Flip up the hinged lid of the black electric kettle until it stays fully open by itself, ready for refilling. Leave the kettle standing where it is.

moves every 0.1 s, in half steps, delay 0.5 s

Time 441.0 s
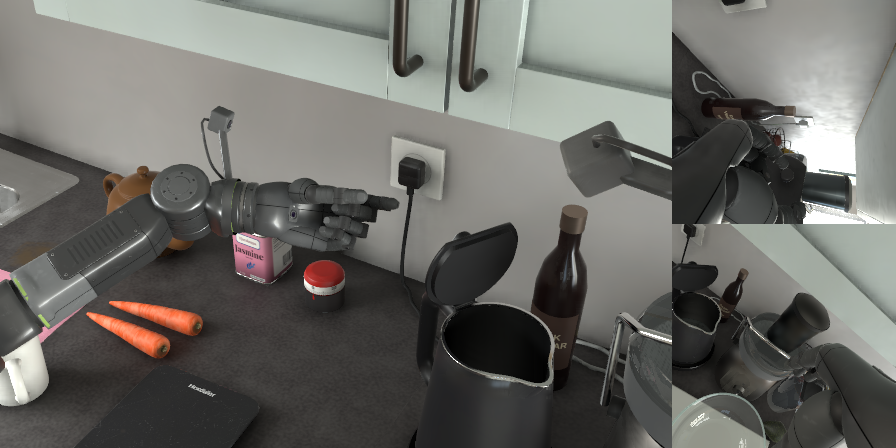C534 R558590341500600500552500585096t515488623i521606624m504606625r487607622l472604602e531575251 L508620441575464445435448445024t515480624i515426626m506457574r490460566l479461560e396646406

hold
hold
hold
hold
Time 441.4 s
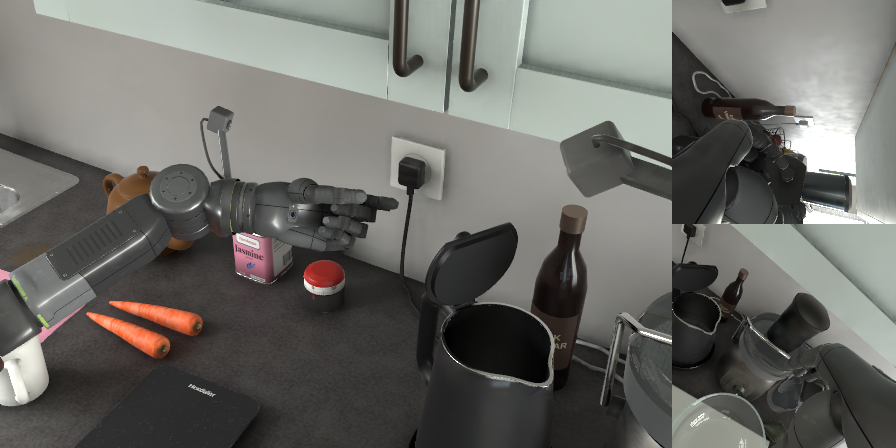C534 R558590341500600500553500585096t515488623i521606624m504606625r487607622l472604602e531575251 L508620441575464445435448445024t515480624i515426626m506457574r490460566l479461560e395646406

hold
hold
hold
hold
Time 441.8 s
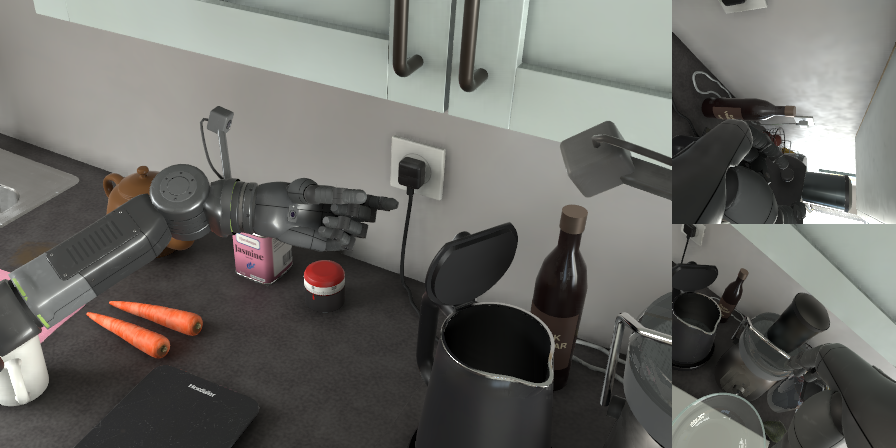C534 R558590341500600500553500585096t515488623i521606624m504606625r487607622l472604602e531575251 L508620441575464445435448445024t515480624i515426626m506457574r490460566l479461560e395646406

done
